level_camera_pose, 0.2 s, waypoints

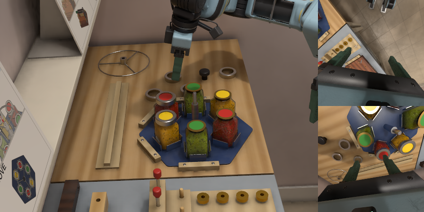R 7 651 1114, -19 98 2, -11 0 -99, 68. L 303 553 695, 0 100 0, 67 0 -74, 110. Base. Camera 805, -4 57 82, 100 6 0
R502663529481598502489500401068 L576638424500600500567500426110 B500500500

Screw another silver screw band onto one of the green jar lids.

R505668540489599498520501402068
